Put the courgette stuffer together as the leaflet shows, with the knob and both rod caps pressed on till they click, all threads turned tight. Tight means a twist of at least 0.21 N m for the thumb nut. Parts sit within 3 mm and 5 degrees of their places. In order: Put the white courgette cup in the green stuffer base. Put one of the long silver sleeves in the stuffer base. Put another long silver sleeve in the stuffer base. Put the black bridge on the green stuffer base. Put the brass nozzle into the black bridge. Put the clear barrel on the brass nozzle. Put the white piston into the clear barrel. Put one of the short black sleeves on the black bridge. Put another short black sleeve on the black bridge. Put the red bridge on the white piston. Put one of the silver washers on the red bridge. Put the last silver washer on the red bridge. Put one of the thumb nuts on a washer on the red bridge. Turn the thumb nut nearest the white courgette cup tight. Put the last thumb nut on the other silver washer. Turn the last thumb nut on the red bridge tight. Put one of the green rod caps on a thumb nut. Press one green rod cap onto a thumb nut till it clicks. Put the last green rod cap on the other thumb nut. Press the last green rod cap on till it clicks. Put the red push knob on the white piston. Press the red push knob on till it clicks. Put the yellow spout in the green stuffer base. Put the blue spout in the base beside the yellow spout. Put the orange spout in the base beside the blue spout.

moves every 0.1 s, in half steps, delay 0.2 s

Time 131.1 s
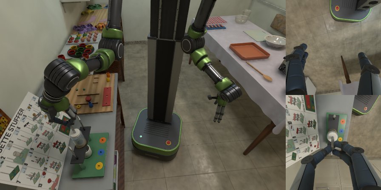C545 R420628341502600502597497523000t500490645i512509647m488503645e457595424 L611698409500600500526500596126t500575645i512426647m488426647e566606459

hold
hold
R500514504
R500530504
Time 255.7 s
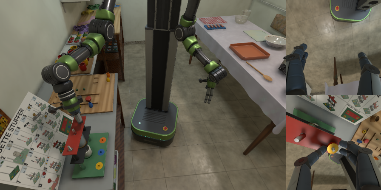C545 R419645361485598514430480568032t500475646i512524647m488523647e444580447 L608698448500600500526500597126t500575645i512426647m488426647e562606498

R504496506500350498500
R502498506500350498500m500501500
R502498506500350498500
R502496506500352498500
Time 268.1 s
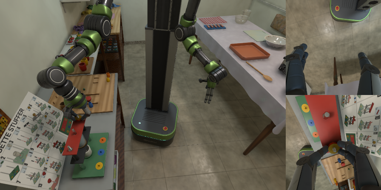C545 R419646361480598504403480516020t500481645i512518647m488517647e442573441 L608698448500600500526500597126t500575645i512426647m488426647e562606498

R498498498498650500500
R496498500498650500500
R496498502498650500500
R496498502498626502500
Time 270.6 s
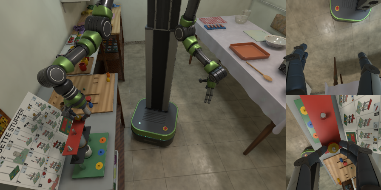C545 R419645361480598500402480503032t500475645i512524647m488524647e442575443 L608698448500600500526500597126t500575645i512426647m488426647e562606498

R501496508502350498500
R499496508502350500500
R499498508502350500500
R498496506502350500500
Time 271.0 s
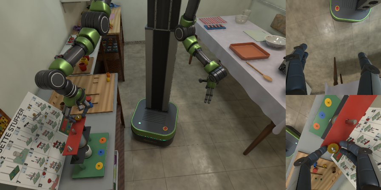C545 R419645361486598485433480429032t500475645i512524647m488524647e441568437 L608698448500600500526500597126t500575645i512426647m488426647e562606498

R498496506502350500500
R498496504502350500500
R498498504502350500500
R498498504502350502500
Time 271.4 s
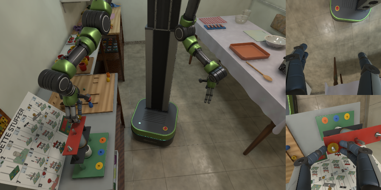C545 R419645361504598480518480404032t500475645i512524647m488524647e444568436 L608698448500600500526500597126t500575645i512426647m488426647e562606498

R498500504502350502500
R498500502500350502500
R498500500500350502500
R498500500500350502500
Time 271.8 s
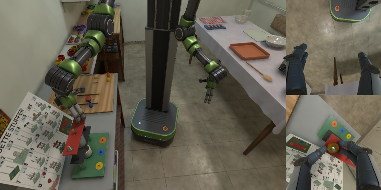C545 R419645361516598488578480441032t500475645i512524647m488524647e446572439 L608698448500600500526500597126t500575645i512426647m488426647e562606498

R498500500500358502500
R498498500500396502500
hold
hold
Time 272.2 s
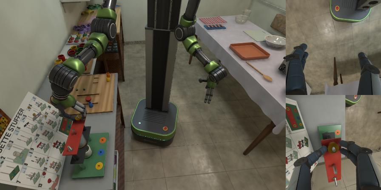C545 R419646361520598504597480517032t500475645i512524647m488524647e448579444 L608698448500600500526500597126t500575645i512426647m488426647e562606498

hold
hold
hold
Rt500505500i500494499m500494499
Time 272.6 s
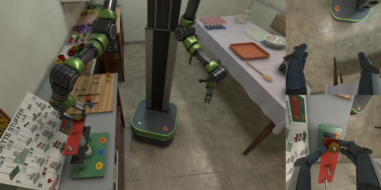C545 R418645361518598507593481533032t500475645i512524647m488524647e448580446 L608698448500600500526500597126t500575645i512426647m488426647e562606498

hold
R500500504500504500500i500495500m500494500
R500500504500508500500t500499500i500496500m500495500
R500500504500516500500t500502500i500499500m500499500
R500500504500528500500t500506498i500497498m500496498
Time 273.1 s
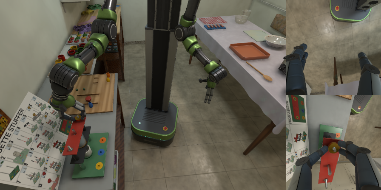C545 R418646361518598506593481532024t500478646i512519646m488520647e448580446 L608698448500600500526500597126t500575645i512426647m488426647e562606498

R502500504500564500500t500511496i500494497m500494497
R502500506500602500500t500511496i500493498m500492497
R502498506500632500500m500491498
R504498506500644502500m500491497
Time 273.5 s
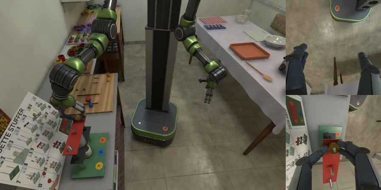C545 R418646361519598503597480517022t500480645i512518646m488519646e448579445 L608698449500600500526500597126t500575645i512426647m488426647e562606498

R504498506500648502500
R504498506502650502500
R504498506502650500500
R506498504502650498500
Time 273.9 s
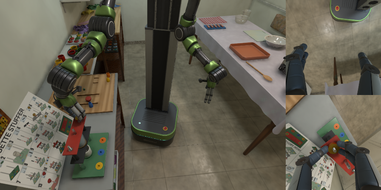C545 R418646361516598489582480446021t500480645i512517646m488519646e447574441 L608698449500600500526500597126t500575645i512426647m488426647e562606498

R506498504502650498500
R506498502502652498500
R506498502500652498500
R506498502500652498500
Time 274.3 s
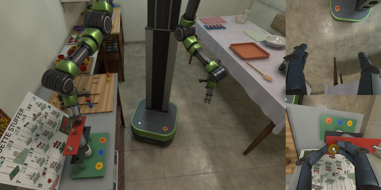C545 R419646361503598480515480403021t500480645i512517646m488519646e444568436 L608698449500600500526500597126t500575645i512426647m488426647e562606498

R504498500500650498500
R504498500500650498500
R504498500500650498500
R504498498498652498500
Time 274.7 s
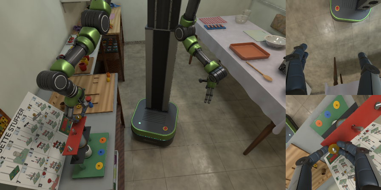C545 R419646361487598485438480425021t500480645i512517646m488519646e442567436 L608698448500600500526500597126t500575645i512426647m488426647e562606498

R502498498498652498500
R502498498498652498500
R500496498498650498500
R500498498496650498500
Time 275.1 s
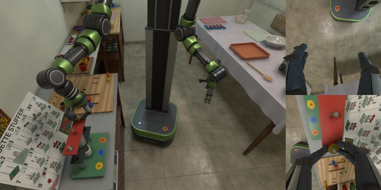C545 R419646361480598502402480506021t500480645i512517646m488519646e442574442 L608698448500600500526500597126t500575645i512426647m488426647e562606498

R498498500496650500500
R498498500498650500500
R498498500498650500500
R498498500498642502500
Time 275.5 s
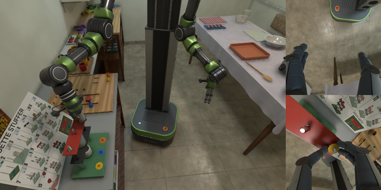C545 R419646360487598515432480570021t500480645i512517646m488519646e444579446 L608698448500600500526500597126t500575645i512426647m488426647e562606498

R498498500496604502500
hold
R500496502498524502500
hold
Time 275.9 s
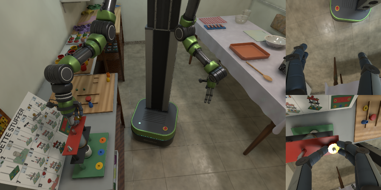C545 R419646360501598520500480598021t500480645i512517646m488519646e446583449 L608698448500600500526500597126t500575645i512426647m488426647e562606498

hold
hold
hold
hold
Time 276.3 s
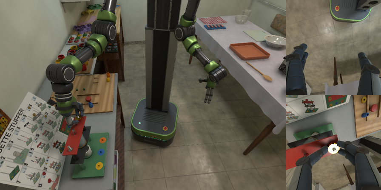C545 R419646360502598519511481598021t500480645i512517646m488519646e446583449 L608698448500600500526500597126t500575645i512426647m488426647e562606498

hold
R502496502
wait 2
Rt500505499i500497499m500496499
R502496500500498500500t500501500i500499500m500499500
R504496500500488500500t500499500i500502500m500501500
R504496502500470500500t500497500i500503500m500503500
R506496502500432500500
R506496504500394500500
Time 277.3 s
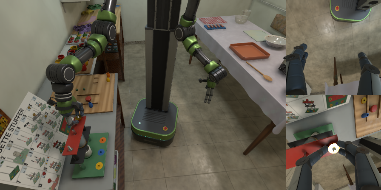C545 R419646360502598519509481598023t500479645i512518647m488520647e446583449 L608698448500600500526500597126t500575645i512426647m488426647e562606498

R504496504500366500500i500501500
R504496504500352500500i500502500
R504498504498348498500i500503500m500501500
R504496504498346498500
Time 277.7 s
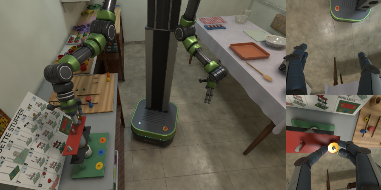C545 R419645361492598518462480590028t500477645i512520646m488522646e445582448 L608698448500600500526500597126t500575645i512426647m488426647e562606498

R504498504498346498500
R504496504500346498500t500499500
R504498506500348498500
R504498506502348498500m500501500
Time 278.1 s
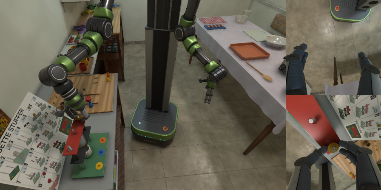C545 R419645361481598506407480530030t500476645i512523646m488523646e443577444 L608698448500600500526500597126t500575645i512426647m488426647e562606498

R501498508502348498500
R499496508502346498500
R499496508502346498500
R499496508502346498500
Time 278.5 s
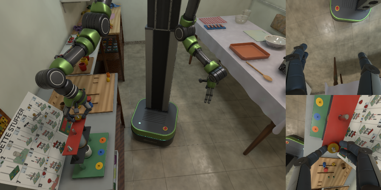C545 R419645361483598490416480450031t500475645i512523646m488524647e442569438 L608698448500600500526500597126t500575645i512426647m488426647e562606498

R500496506502348500500
R498498506502348500500
R498498504502348500500
R498498504500346500500
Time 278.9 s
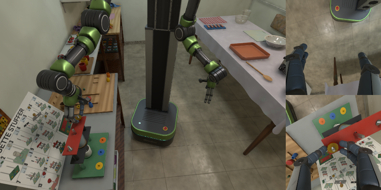C545 R419645361497598480484480403031t500475645i512523646m488524647e443566435 L608698448500600500526500597126t500575645i512426647m488426647e562606498

R498496502500346502500
R498498504500346502500
R498498502500346504500
R498500500500346502500
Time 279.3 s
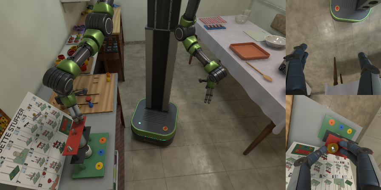C545 R419645361513598484562479424031t500475645i512523646m488524647e446571438 L608698448500600500526500597126t500575645i512426647m488426647e562606498

R498500500500346504500
R498500498500356504500
R498498500500396504500
R498498500500442502500
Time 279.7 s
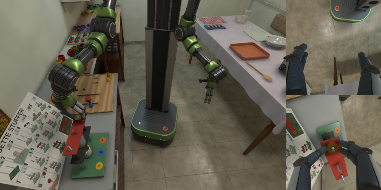C545 R419645361520598499598480498031t500475645i512523646m488524647e448578444 L608698448500600500526500597126t500575645i512426647m488426647e562606498

hold
hold
hold
hold
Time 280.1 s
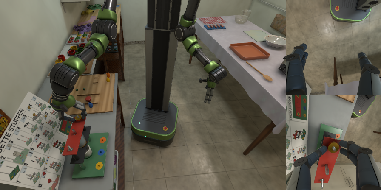C545 R418645360517598508589481542031t500475645i512523646m488524647e448581446 L608698448500600500526500597126t500575645i512426647m488426647e562606498

Rt500504500i500495500m500495500
hold
R500498504500504500500t500504500m500495500
R500500504500508500500t500504500i500495500m500495500
R500500504500516500500t500499500i500501500m500495500
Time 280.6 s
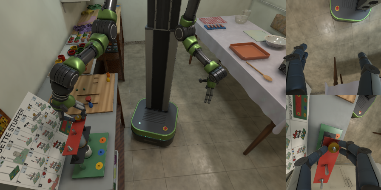C545 R418645360517598508589481542026t500478645i512521647m488521647e448581446 L608698448500600500526500597126t500575645i512426647m488426647e562606498

R500498504500528500500i500501500m500495500
R500498506500566500500t500504499i500496499m500498499
R500498506500604500500t500508498i500493498m500496498
R499498508500634500500t500507499i500495499m500498499
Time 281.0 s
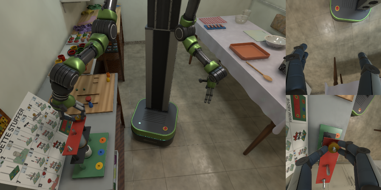C545 R418646361518598507592481535024t500478645i512520647m488518647e448581446 L608698448500600500526500597126t500575645i512426647m488426647e562606498

R501498508500646502500t500506498m500497499
R503498508500650502500t500507498i500496499
R503498508502652502500t500508497i500494498m500495498
R505498508502652500500t500509497
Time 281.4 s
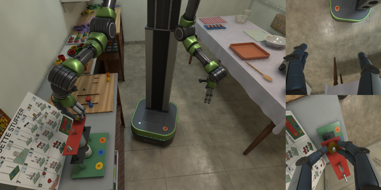C545 R418646361519598494594480473022t500479645i512519647m488517647e447577442 L608698448500600500526500597126t500575645i512426647m488426647e562606498

R506498506502654500500t500510497i500493498m500494498
R506498506502654500500t500511497i500492498m500493498
R506496504502654500500
R508496503500652498500
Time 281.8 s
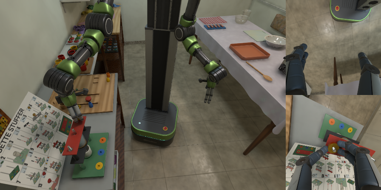C545 R419646361508598482541480411021t500479645i512518646m488517646e445570437 L608698448500600500526500597126t500575645i512426647m488426647e562606498

R508496503500652498500
R506498500500652498500
R506498500500654498500
R504496498500654498500
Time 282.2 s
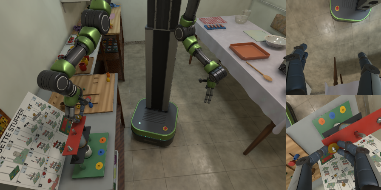C545 R419646361491598482460480411021t500480645i512518647m488517646e442566436 L608698449500600500526500597126t500575645i512426647m488426647e562606498

R504496498500654498500
R504498496498654498500
R502498496498654498500t500509497m500494498
R500496496498654498500t500510496i500492497m500493497
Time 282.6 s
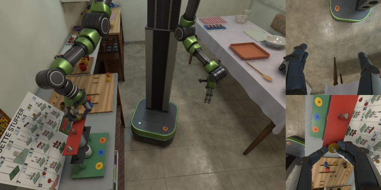C545 R419646361480598497404480482021t500480645i512518647m488517647e442573441 L608698449500600500526500597126t500575645i512426647m488426647e562606498

R500496498498652498500
R498498498498652500500t500507498i500494498m500496498
R498496498498652500500i500495498
R496496500498654500500
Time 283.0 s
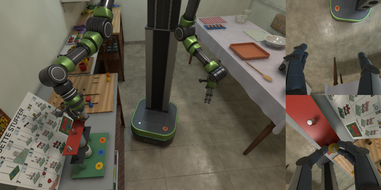C545 R419646361485598513424480562021t500480645i512518647m488517646e444579446 L608698448500600500526500597126t500575645i512426647m488426647e562606498

R496498500498646500500t500508497m500495498
R500500500498606500500
Rt500508498m500494499
R502502504498524500500t500508497i500496499
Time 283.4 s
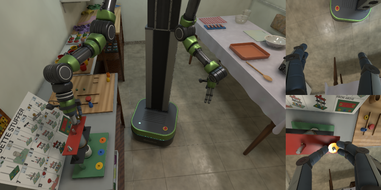C545 R419645360497598520486480597019t500480645i512516645m488517646e446582448 L608698448500600500526500597126t500575645i512426647m488426647e562606498

Rt500508497m500493498
Rt500509497i500495499
Rm500492498
Rm500493498
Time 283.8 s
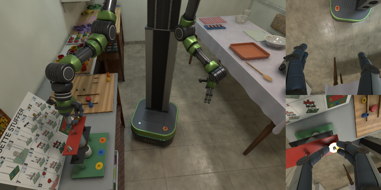C545 R419645360502598518511482598017t500482644i512516645m488517646e446583449 L608698449500600500526500597126t500575645i512426647m488426647e562606498

Rt500504499i500497499m500496499
R504504506502498500500t500499500i500500499m500500499
R504504506502492500500t500498500i500502500m500502500
R504504504502480500500t500497500i500503500m500503500
R504502506500452500500t500497500i500505501m500504501
R506502506502414500500
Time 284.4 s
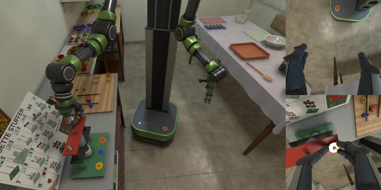C545 R419645360502598518510481598019t500480645i512516645m488517645e446583449 L608698448500600500526500597126t500575645i512426647m488426647e562606498

R505500508502382500500t500499500
R506498504500362498500i500503500m500502500
R506496504500354498500i500501500
R506496504498352498500
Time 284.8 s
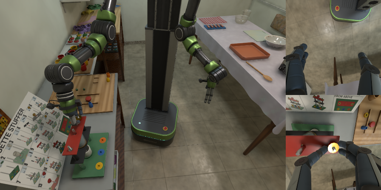C545 R419645360494598519472480594026t500477645i512521646m488520646e445582449 L608698448500600500526500597126t500575645i512426647m488426647e562606498

R504496504498352498500
R504498504498352498500
R504498506500352498500
R502498506500352498500
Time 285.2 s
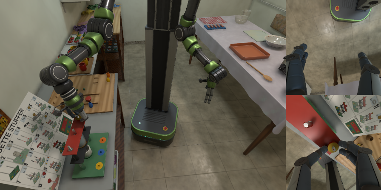C545 R419645361482598509412480544027t500477645i512522646m488522646e443578445 L608698448500600500526500597126t500575645i512426647m488426647e562606498

R501496508502352498500
R501496508502354498500
R500496506502354500500
R500496506502354500500
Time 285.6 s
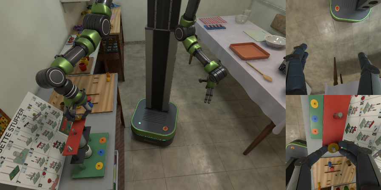C545 R419645361482598491413480456028t500477645i512522646m488522646e442570438 L608698448500600500526500597126t500575645i512426647m488426647e562606498

R500498506502352500500
R498496506502352500500
R498498506502352500500
R496498504502352500500
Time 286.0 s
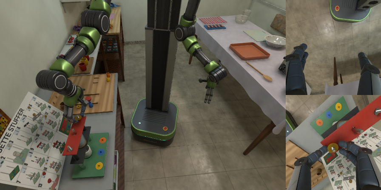C545 R419645361492598481464480409028t500477645i512522646m488522646e443567436 L608698448500600500526500597126t500575645i512426647m488426647e562606498

R498498504502352500500
R496496502502352502500
R498498502500352502500t500502499
R498498500500352502500
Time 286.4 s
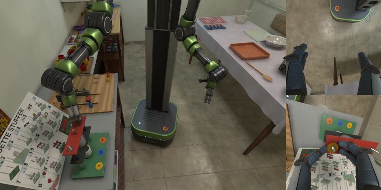C545 R419645361509598482542480412028t500477645i512522646m488522646e445569437 L608698448500600500526500597126t500575645i512426647m488426647e562606498

R500500500502352504500
R500500500501352510500
R502500500499352516500
R504502500495352520500
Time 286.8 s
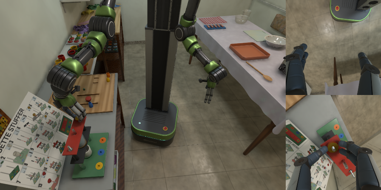C545 R418645361519598494594480472028t500477644i512522646m488522646e447576442 L608698448500600500526500597126t500575645i512426647m488426647e562606498

R504502502488352523500
R504502504482354523500t500501500
R502500504483378519500
R500498504487422513500
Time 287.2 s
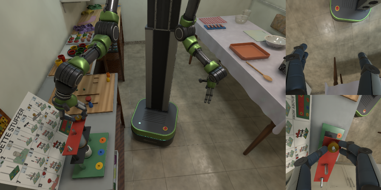C545 R419646360510599505585489551027t500477644i512522646m488522646e450585450 L608698448500600500526500597126t500575645i512426647m488426647e562606498

hold
R498498500496488502500
R500500502
Rt500500501
